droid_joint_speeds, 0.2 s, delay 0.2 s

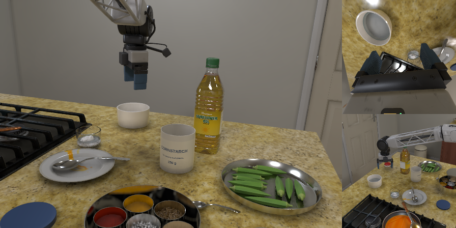R joints -9 36 7 64 2 70 58, 1090 181 181, 5 4 -100, -76 -65 -6, 94. Camera 215 -189 376, 92 26 -30, 28 -96 4

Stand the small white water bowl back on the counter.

done
